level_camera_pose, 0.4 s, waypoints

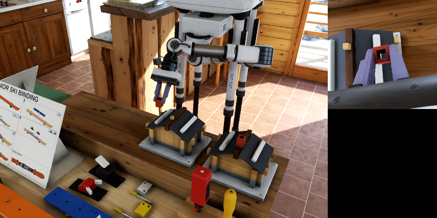R -18 574 1019, -27 78 -57, -90 0 43, 23. Base. Camera 750, 0 52 86, 100 0 0
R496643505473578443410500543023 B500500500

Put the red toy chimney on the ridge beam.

R507640490467578446415500552000
